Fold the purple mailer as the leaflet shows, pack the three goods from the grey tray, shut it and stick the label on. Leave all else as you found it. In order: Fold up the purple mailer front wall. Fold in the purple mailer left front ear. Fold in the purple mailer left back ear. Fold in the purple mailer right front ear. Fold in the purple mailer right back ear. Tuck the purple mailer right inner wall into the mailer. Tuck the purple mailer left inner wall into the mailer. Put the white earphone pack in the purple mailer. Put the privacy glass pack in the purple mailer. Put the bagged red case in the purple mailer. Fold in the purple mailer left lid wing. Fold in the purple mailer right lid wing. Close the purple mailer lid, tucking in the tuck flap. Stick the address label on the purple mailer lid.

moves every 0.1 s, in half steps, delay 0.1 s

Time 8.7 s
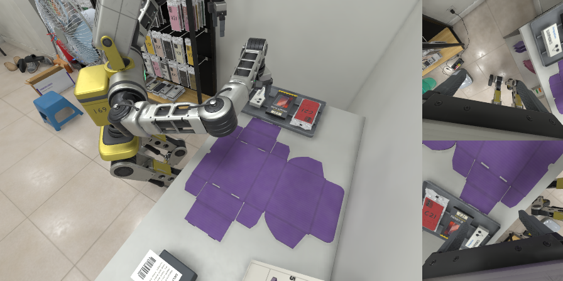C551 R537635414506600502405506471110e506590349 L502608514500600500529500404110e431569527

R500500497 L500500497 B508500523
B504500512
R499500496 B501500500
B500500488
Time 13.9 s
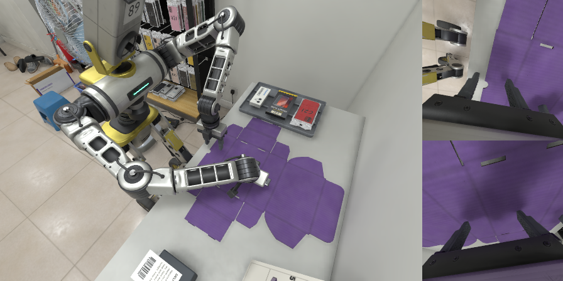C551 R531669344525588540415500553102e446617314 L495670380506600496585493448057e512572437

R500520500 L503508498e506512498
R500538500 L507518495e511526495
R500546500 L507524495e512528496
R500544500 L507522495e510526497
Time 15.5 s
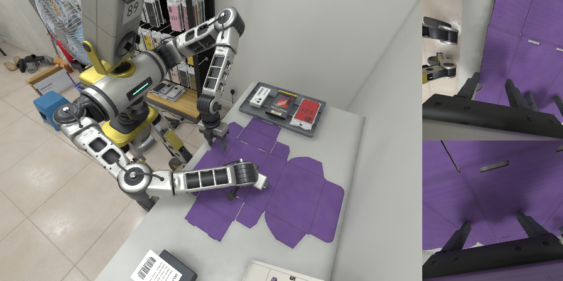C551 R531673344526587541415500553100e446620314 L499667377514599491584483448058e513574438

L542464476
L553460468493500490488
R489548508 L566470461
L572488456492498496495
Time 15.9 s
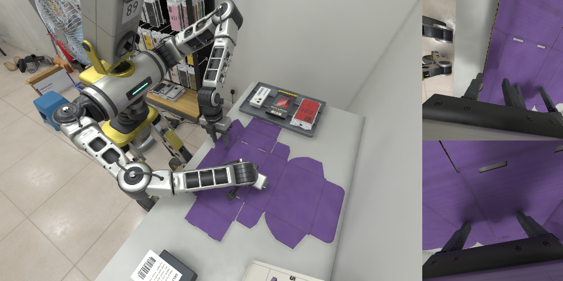C551 R531672344527587541415500553100e446620314 L505656374518598489583479448043e512570441

R492544506 L573510461486498500500e515522507
R495538503 L570528468479500505500e520532515
R498534501 L563544478481500508500
R500530500 L555552491484498509500
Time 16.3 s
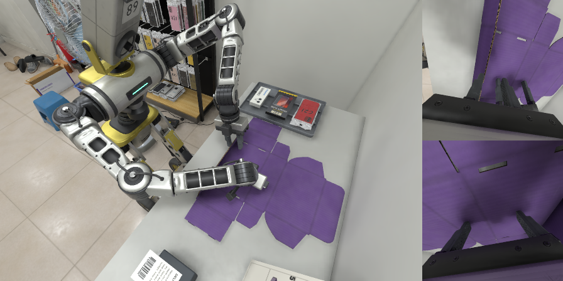C551 R531673344526587541415500553100e446619314 L519656366514596477584476451037e515575445

R502528499 L534546503492498506500
L518514497
hold
hold
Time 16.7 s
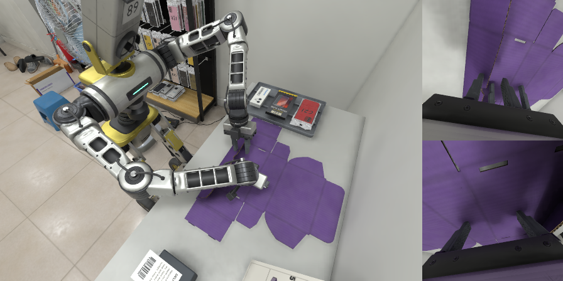C551 R531673344526588541415500553101e446619314 L522661366512596473585476453038e517579446

L504482529502502503500
L501460560506504508503
L498450577508504511500
L492454579510502510513
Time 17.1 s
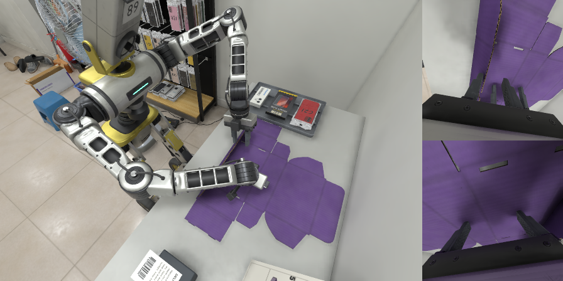C551 R531673344525588540415500553101e446619314 L522654377507597476585482450042e517577458

L481470587513502508500
L468488596517502507517
L460500599519502506500e487510568
L457506599521502505515e487516565
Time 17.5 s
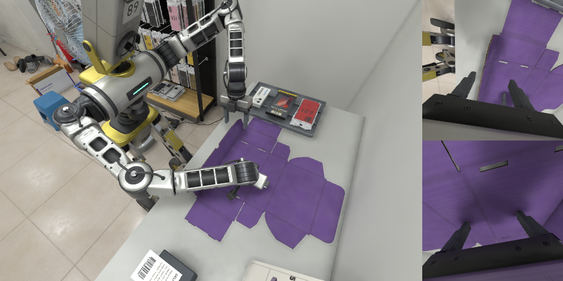C551 R531673344525588540415500553101e446619314 L515650397502599487585491448072e514577473

L458516596521502502500e489526564
L462528588520500503500e492536555
L475562559512500504500e504548529
L495590523507500503500e517552500
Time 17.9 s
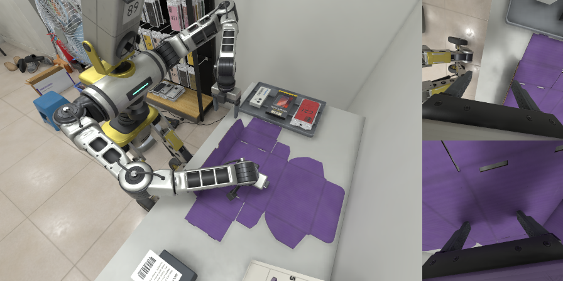C551 R531673344525588540415500553101e446619314 L508654413500600498585499447087e512582483

L515586497e522542479
L533562481
L548534471
L557512462
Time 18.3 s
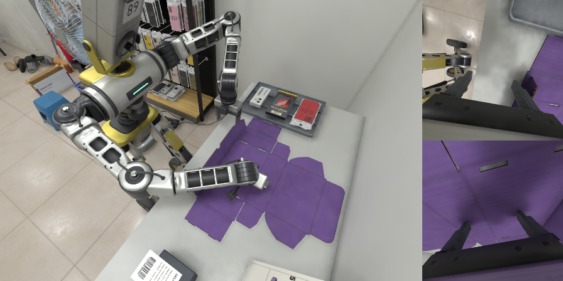C551 R531673344525588540415500553101e446619314 L512670412500600500585500447087e516590481

L553502453
L542502446
L525502438
L507502434497500500500
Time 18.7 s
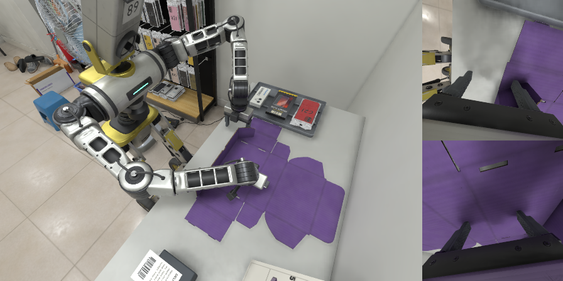C551 R531673344525588540415500553101e446619314 L522671402500600500585500447087e520591471

L488500435489500505500e506500457
L475500437478500513500e503506483
L469500439473500517500
L469500446473500517500
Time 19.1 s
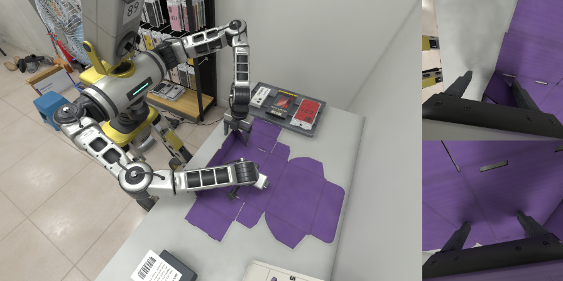C551 R531673344525588540415500553101e446619314 L518670388494599489585500447087e521591462

L481500467484502512500
L494502487
L500504497498500501500
L503504500500500500460
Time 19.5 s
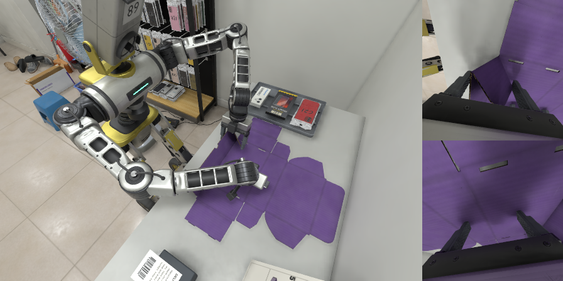C551 R531673344525588540415500553101e446619314 L514670382487597479585500447087e522594462

L503502500500500500460
L503504500501500502460
L506508498501500502462
L504506499500500500500
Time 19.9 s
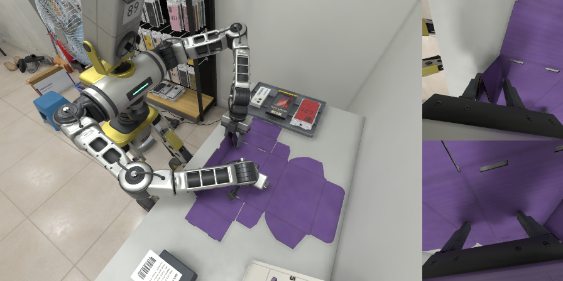C551 R531673344525588540415500553101e446619314 L514670382487597479585500447033e522594462

L503504500
hold
hold
hold
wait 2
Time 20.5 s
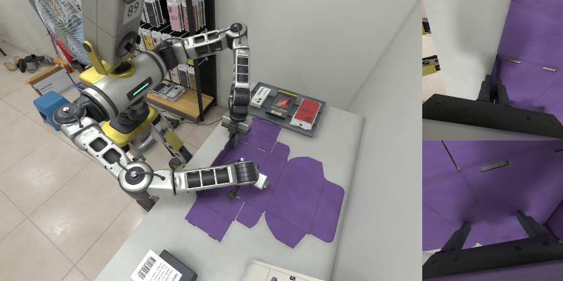C551 R531673344525588541415500553102e446619314 L515670382489597478585498448010e522594462

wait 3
L501490504502502503530
L506472508502502503540
L517440510
L525420512501504502500
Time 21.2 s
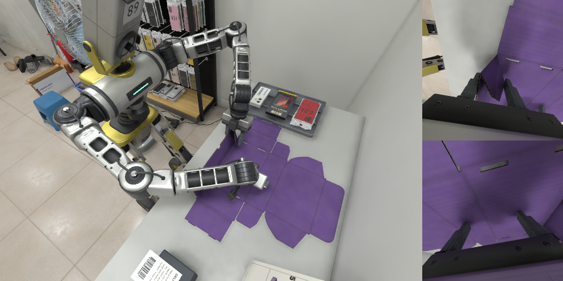C551 R531673344525588541415500553102e446619314 L516666383488597479585499447051e521593463

L536430509502516499500
L548456505503530493500
L558484498502540489500
L563500495501548487503e504500475
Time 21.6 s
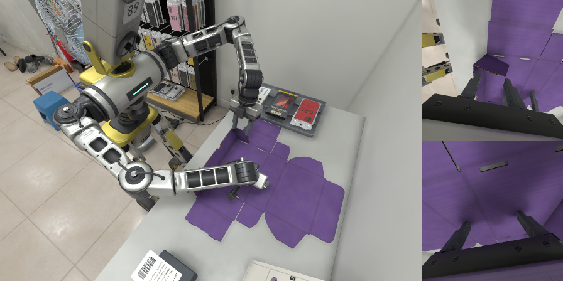C551 R531673344525588541415500553102e446619314 L524652385488598481575497434050e520590466

L567510494502556486500
L571510494502560486500
L571510494501562484500
L573510492501562484500
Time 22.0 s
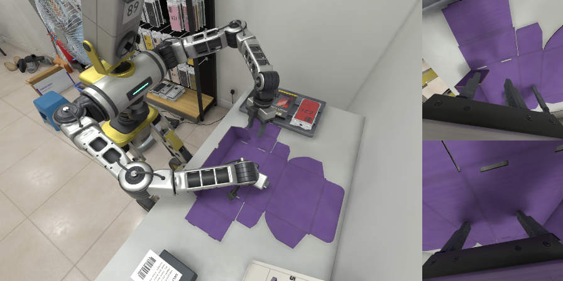C551 R531673344525588541415500553102e446619314 L538653384491599487542492409053e521591460

L573510492501562484500
L573510492501560484500
L566508493500556486500
L561510493501552487503
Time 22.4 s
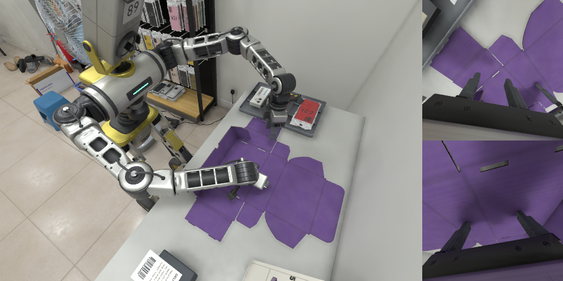C551 R531673344525588541415500553102e446619314 L555655382498599490492490401053e522595451

L554514494501546487500
L547520494502540489500
L540538494500534490500
L531558492500526493500
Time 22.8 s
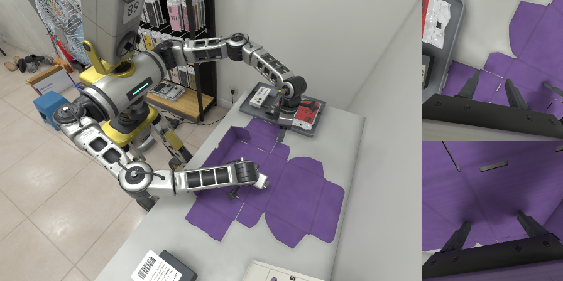C551 R531673344525588541415500553102e446619314 L564659381503599490461492408056e522599445

L517570493500514497500
L503570490
L496554488
L494532485499500498500e499506488
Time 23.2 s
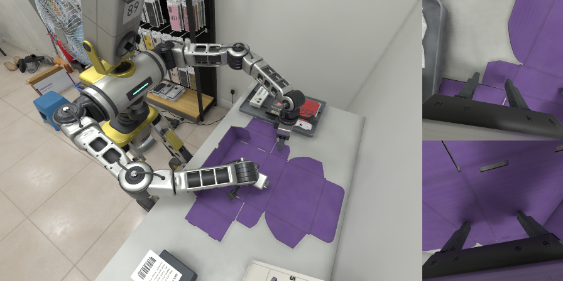C551 R531673344525588541415500553102e446619314 L566673379504599490455493411056e522606442

L492514486
L494506487500500500500
L495506489
hold
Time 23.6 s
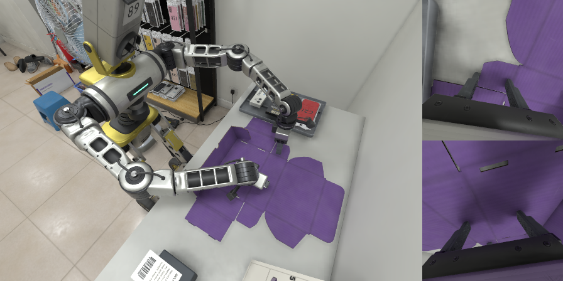C551 R531673344525588540415500553102e446619314 L565674378505599491455494411058e522605441

L495498489495500503500
L495490489493500505500
L494478487489500508500
L492470486484500512500
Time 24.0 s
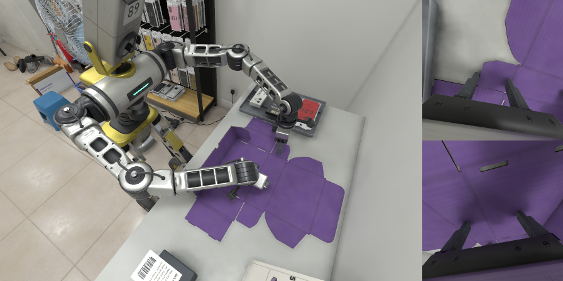C551 R531673344525588540415500553102e446619314 L565672378504599489455492411058e522605441

L493468483480502514500
L491470480480502514500
L488472476484500512500
L485472472489500508489
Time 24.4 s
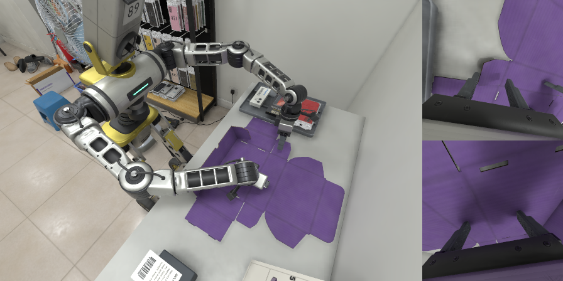C551 R531673344525588540415500553102e446619314 L564665377497597478456479413058e523604445

L477474460
L470478448495500503480
L463492438493502505500
L462510436492502506497
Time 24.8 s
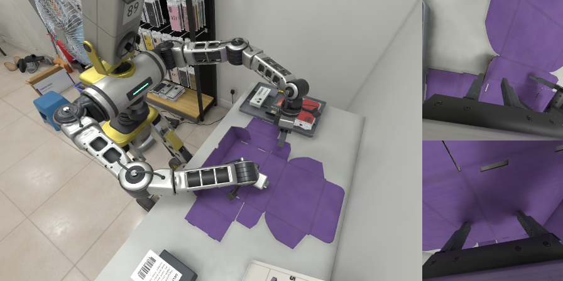C551 R531673344525588540415500553102e446619314 L560656370495597475457475413038e522601444

L466528441490500507500
L470540448490500510500
L476552456490500510500
L478546459487500506500
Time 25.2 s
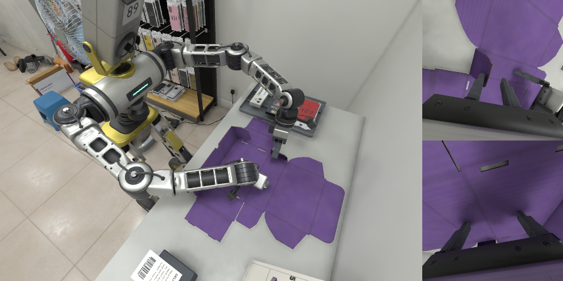C551 R531673344525588541415500553102e446619314 L552661357490594468458467416036e521604437

L483544468491500504500
L487548475495500503500
L494534485
hold
